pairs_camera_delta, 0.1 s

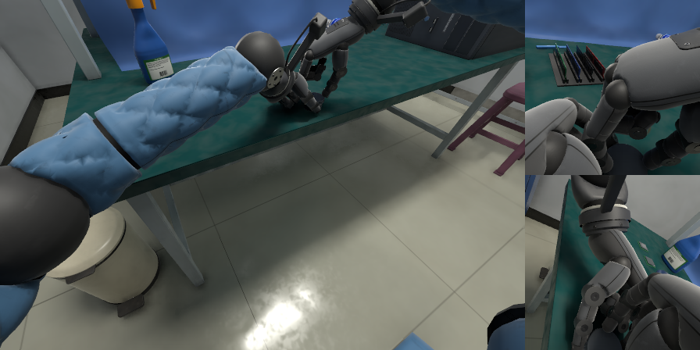R 117 -184 456, -2 67 74, -100 -5 1, 17, tips 11 23 123, 26 68 124, 6 44 72, -13 40 64. L 107 -165 474, 71 33 62, 34 61 -71, 19, tips 16 -21 123, 26 -69 125, 6 -45 63, -14 -43 56. Camera 243, 0 -69 -73

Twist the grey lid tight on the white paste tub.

R: position x=+2 y=+7 z=+9 rotation rx=-4.3 ry=+11.0 rz=+10.2 grip=-16 thumb thumb_x=+6 thumb_y=+9 thumb_z=+0 index index_x=+0 index_y=-3 index_z=+0 middle middle_x=+0 middle_y=+0 middle_z=-1 ring ring_x=+0 ring_y=+0 ring_z=-1 | L: position x=+0 y=+0 z=+1 rotation rx=+0.1 ry=-0.5 rz=+0.0 grip=-15 thumb thumb_x=+7 thumb_y=-37 thumb_z=-13 index index_x=-3 index_y=+37 index_z=-18 middle middle_x=+0 middle_y=+0 middle_z=+0 ring ring_x=+0 ring_y=+0 ring_z=+0
